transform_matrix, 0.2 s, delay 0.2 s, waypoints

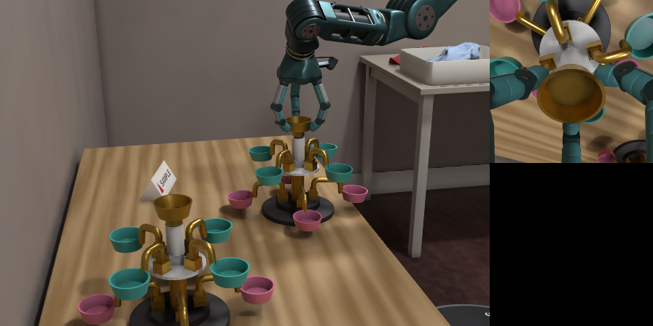R 572 138 210, 1 0 -100, 1 100 0, 48, tips 0 -32 151, 28 16 152, -28 16 152. Base. Camera 780 1456 598, -6 -94 -34, -100 7 -2
matrix: -1.000 0.008 0.005 0.572 0.008 1.000 0.004 0.138 -0.005 0.004 -1.000 0.210; gripper: 0.048; thumb: 0.000 -0.032 0.151; index: 0.028 0.016 0.152; middle: -0.028 0.016 0.152
base: 0.000 0.000 0.000

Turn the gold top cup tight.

matrix: -0.839 -0.544 -0.002 0.571 -0.544 0.839 0.013 0.138 -0.006 0.012 -1.000 0.212; gripper: 0.054; thumb: 0.000 -0.035 0.151; index: 0.031 0.018 0.152; middle: -0.030 0.017 0.152
base: -0.001 0.000 0.000
